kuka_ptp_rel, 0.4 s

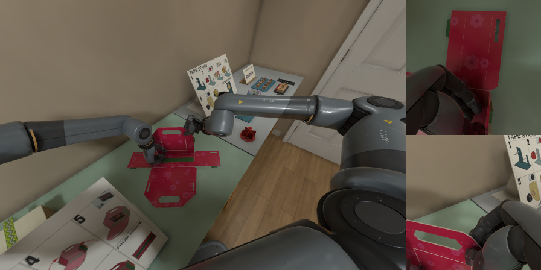R joints 63 74 -65 120 -131 46 -76, 546 -66 145, 16 59 -79, 97 -26 0, 0, tips 18 46 120, 25 60 124, 6 59 123, -14 43 56. L joints 87 51 -102 88 -79 55 -11, 559 54 28, 35 -61 -71, 35 -62 70, 10, tips 15 -34 123, 25 -61 124, 6 -60 124, -13 -40 67. Torso joints 628. Base. Head -16 46. Camera 124 -23 565, 67 -19 -72, -28 -96 0

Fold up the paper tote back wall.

R: PTP_REL {A1 -0.49, A2 0.11, A3 0.12, A4 1.21, A5 -1.08, A6 0.56, A7 1.16}
R: SET_thumb({thumb_x 0.0, thumb_y 3.0, thumb_z -1.5})
R: SET_index({index_x 0.0, index_y -1.2, index_z -0.7})
R: SET_middle({middle_x 0.0, middle_y -1.2, middle_z -0.8})
L: PTP_REL {A1 -0.06, A2 -0.10, A3 0.03, A4 -0.22, A5 0.10, A6 0.04, A7 -0.15}
L: GRIP(26.6)
L: SET_thumb({thumb_x 1.7, thumb_y 1.6, thumb_z 0.4})
L: SET_middle({middle_x 0.0, middle_y -0.9, middle_z -0.3})
